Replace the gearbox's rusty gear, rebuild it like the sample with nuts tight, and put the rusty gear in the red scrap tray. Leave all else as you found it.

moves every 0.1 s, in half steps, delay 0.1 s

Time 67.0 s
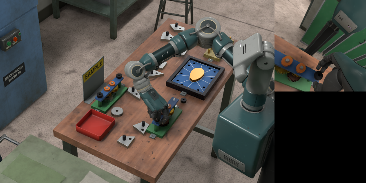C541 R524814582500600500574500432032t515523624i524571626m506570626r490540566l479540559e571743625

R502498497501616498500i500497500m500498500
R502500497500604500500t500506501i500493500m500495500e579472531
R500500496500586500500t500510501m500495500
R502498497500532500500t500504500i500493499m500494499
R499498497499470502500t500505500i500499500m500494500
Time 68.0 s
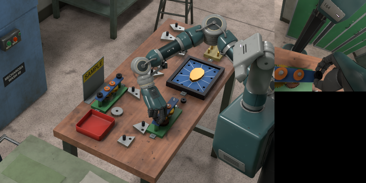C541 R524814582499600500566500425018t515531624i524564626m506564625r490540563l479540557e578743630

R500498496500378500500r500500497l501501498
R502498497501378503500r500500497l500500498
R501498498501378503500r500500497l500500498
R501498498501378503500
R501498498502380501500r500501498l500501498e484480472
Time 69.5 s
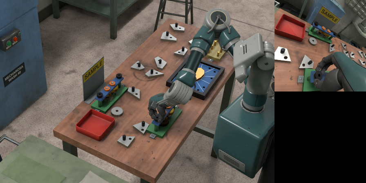C541 R524814581501600500428501569018t515531624i524563625m506564625r490542556l478542551e583734629

R501494498498386503500
R501494498499390502500
R501498498499398502500e583512531
R498498499496410502500
R496498500496438502500
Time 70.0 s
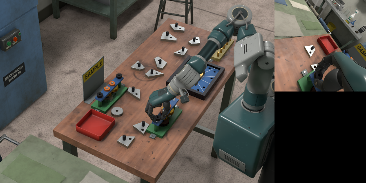C541 R525813581501600501400501491017t515531624i524563625m506564625r490542556l478542551e602736638

R496498500499470502500
hold
R499498497500500500500t502514496i498491498m500494498r500501499l500500499
hold
R501498498i498491497
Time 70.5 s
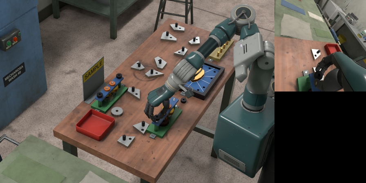C541 R524813582500600500404500471018t515531624i524563626m506564625r490543556l478542551e606736639

R500488496
R499478490500504500500
R494470471500514500500
R488474449501526498500e457468475
R481486425501538498500e419468461
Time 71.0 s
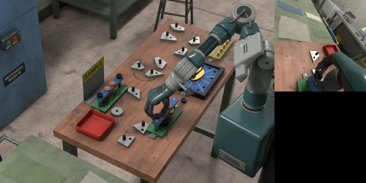C541 R523809578500600500403500477018t515530624i524563625m506564625r490543555l478542550e605734638

R476504413501546498500e392478447
R478536418500544500500t502516495e382504449
R484562436500534500500t502518494i498490497m499493497
R493580464500520500500t503520493i498489496m499492496
R499582486
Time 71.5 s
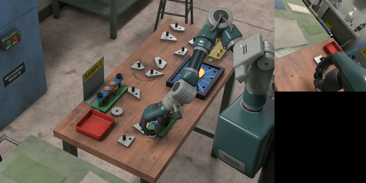C541 R518816560500600500400500510018t515531624i524563625m506564625r490543555l478542550e580732626

R502572497m500492497
R502556497
R502540497
R502526497
R501512498
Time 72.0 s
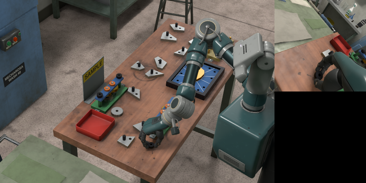C541 R518831560500600500401500512018t515531624i524563625m506564625r490543555l478542550e571745626

hold
hold
R499500497t502518494i498489497
Rt501509498i499495499m500496499
Rt500499500i500501500m500501500
hold
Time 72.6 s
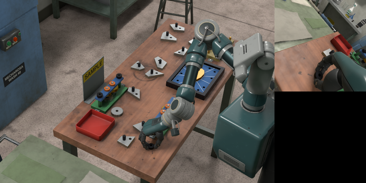C541 R518832560500600500401500512018t515531624i524564626m506564625r490543555l478542550e571746626

Rt500499500i500502500m500502500
Rt500499500i500502500m500502500
Rt500497500i500503500m500503500
Rt501495500i500505500m500505500r500499502l500499501
Rm500503500r500498506l501498505
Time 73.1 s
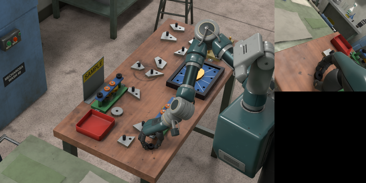C541 R518832560500600500401500512024t514528624i524567626m506567625r490543555l478542550e571746626

Ri499502500r500499505l501499504
Rt500499500r500499507l501499506
R501490498m501500500
R501478498r500499504l500499504
R500458500t500496500i500504500m500504500e515460497
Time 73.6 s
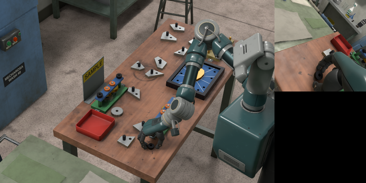C541 R518832560500600500401500512032t515524624i524570626m506570625r490540564l479539557e571746626

R501440503500502500500
R507422516500506500500
R515412534500512500500
R525420561500518500500
R534442582500526500500
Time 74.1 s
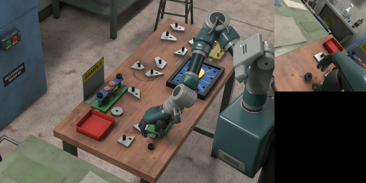C541 R520816564500600500401500516039t515520624i524574626m506574625r490540566l478539559e580733627

R539470596501530498500e598488538
R541488602501532498500e596498534
R542502600501532498500e592510532
R541510597501532498500e588520532
R532526573501524498500e558528524
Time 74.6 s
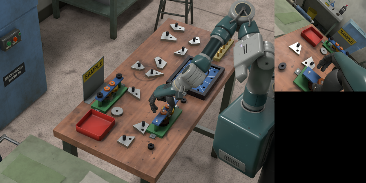C541 R529808588500600499408500540040t515520624i524574626m506574625r490540566l478539559e604730636

R515544538e518532517
R504552509503504499500e489530512
R499542497
R500524496
hold
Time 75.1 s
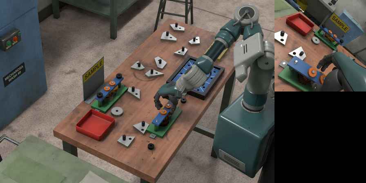C541 R533818598500600500413500550040t515520624i524574626m506574625r490540566l478539559e609737640

hold
Rt500501500i500499500
Rt500507500i500493500m500494500
Rt500511500i500488500m500489500
Rt500505499i500498499m500498499
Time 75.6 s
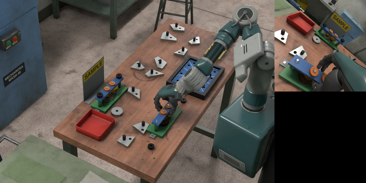C541 R533819598500600500413500550036t515522624i524572626m506573625r490540566l478539559e609737640

R502500497t501513496i499496498m500495497r500501498l501501498
Rt502523493i499491497m500491496r500500497
Rt503525492i499488497m500487496r500500497l501500497
Rt502525492i499486496m499485495r500500497l500500498
Ri498486496m499485495r500500497l500500498
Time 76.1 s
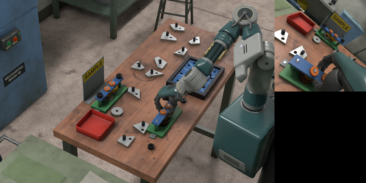C541 R533819598500600500413500550028t515527624i524569625m507571625r490540563l479540557e609737640

Rt503525491r500500497l500500498
Rr500500497l500501498
hold
R501496498r500501498l500501498
R501488498
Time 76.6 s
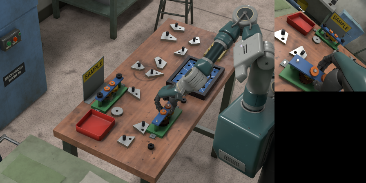C541 R533819598500600500413500550027t515527624i523568625m507570625r490540559l479540554e609738640

R499478497
R499466497m498485494r499501498l500501498
R498460499
R497460498m499488495
R489458503500504500500t503526491m499488496r500502499
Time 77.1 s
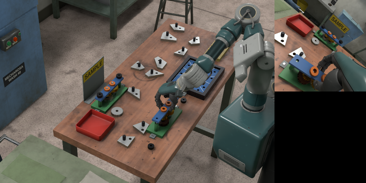C541 R534814598500600500413500550026t515527624i523569625m506568625r490542556l478542551e611735640

R467464513500514500500
R443474527500524500500e461482484
R421492538500532500500e435490481
R412506542500536500500e423502481
R418534538500534500500e419520484
